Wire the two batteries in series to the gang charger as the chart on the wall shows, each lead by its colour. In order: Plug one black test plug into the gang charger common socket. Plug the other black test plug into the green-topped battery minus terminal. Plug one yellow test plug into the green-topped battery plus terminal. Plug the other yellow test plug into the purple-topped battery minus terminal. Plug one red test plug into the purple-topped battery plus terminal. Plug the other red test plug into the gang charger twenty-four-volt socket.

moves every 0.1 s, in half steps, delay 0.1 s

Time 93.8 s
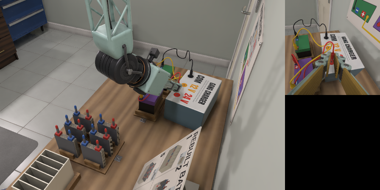C540 R538631429558562553568500427011e470462382

R502516501
R502520501
R500516500
R498512499
R500512500
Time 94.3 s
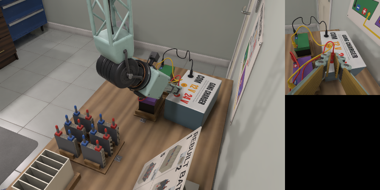C540 R538634429558562554568500427011e472465382

R500516500
R500520500
R500522500
R500522500
R500520500
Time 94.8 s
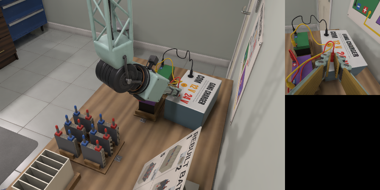C540 R538637429558561554568500427011e474468382

hold
R500508500
R500504500
hold
hold
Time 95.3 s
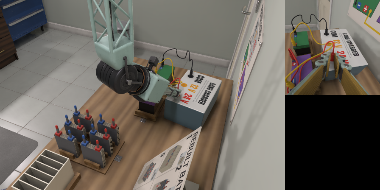C540 R538638429558561554568500427011e474469382

R500500500
R500498500
R500496500
hold
hold
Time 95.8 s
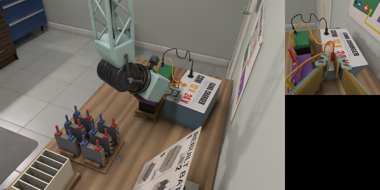C540 R538637429557562553568500427011e474468382

R500498500501500498524
hold
hold
hold
R500500500
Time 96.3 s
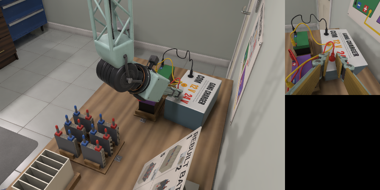C540 R538637429558562553568500427030e474468382

hold
R497494497
R492486493
R483470486
R473450473499502502500
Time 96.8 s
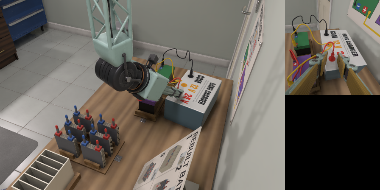C540 R537635428558562553568500427035e473467382

R462434461499502507500
R450424454497500516500
R448426450492498525500
R447432451483496528500
R453440454476494527500
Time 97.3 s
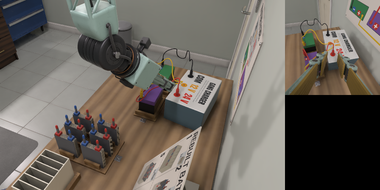C540 R525618418551569551567505426035e458447375

R462448461473496522500
R474452469473498516500
R485462481479498508500
R495474490
R500490497496500502500
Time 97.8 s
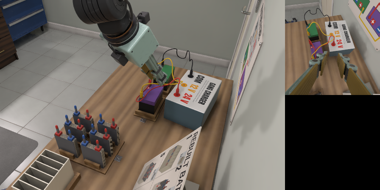C540 R517606410540583538568500427035e436428375

hold
hold
hold
hold
hold
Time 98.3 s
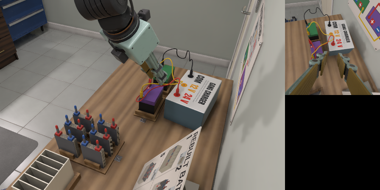C540 R517605410540584537568500427035e434427375

hold
hold
hold
hold
hold
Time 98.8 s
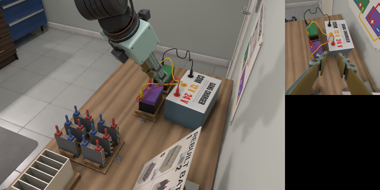C540 R517605410540584537568500427035e434427375

done
